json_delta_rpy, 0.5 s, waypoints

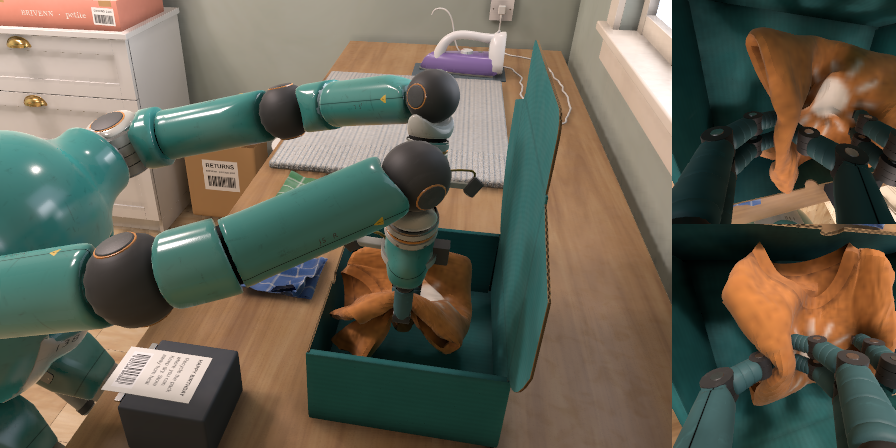R 676 -35 884, -3 30 -95, -2 95 30, 3, tips 0 -8 142, 12 12 145, -12 13 145. L 676 71 885, -2 -25 -97, 3 -97 25, 2, tips 0 9 143, 12 -10 145, -12 -10 144. Base. Camera 728 -644 1382, -20 83 -53, 97 23 0

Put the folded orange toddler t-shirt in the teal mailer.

{"right": {"position": {"x": -24.3, "y": -1.2, "z": -43.4}, "rotation": {"roll": -0.4, "pitch": 10.0, "yaw": 0.2}, "grip": 0.00, "thumb": {"thumb_x": 0.0, "thumb_y": 22.1, "thumb_z": -13.7}, "index": {"index_x": 0.0, "index_y": -20.5, "index_z": -9.8}, "middle": {"middle_x": 0.0, "middle_y": -21.1, "middle_z": -10.0}}, "left": {"position": {"x": -23.9, "y": 0.6, "z": -43.4}, "rotation": {"roll": -0.1, "pitch": 9.9, "yaw": -0.1}, "grip": 0.00, "thumb": {"thumb_x": 0.0, "thumb_y": -23.6, "thumb_z": -14.6}, "index": {"index_x": 0.0, "index_y": 17.9, "index_z": -8.5}, "middle": {"middle_x": 0.0, "middle_y": 16.3, "middle_z": -7.6}}, "base": {"forward": 0.0, "left": 0.1, "turn_left": 0.0}}
